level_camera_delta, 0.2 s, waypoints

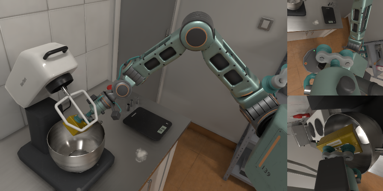R -163 559 598, -72 59 -36, 35 76 54, 0. L 266 170 338, -8 73 68, 81 -35 47, 40. Camera 785, 7 57 82, 99 -12 0

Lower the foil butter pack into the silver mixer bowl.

R493524491502501497500 L500500500
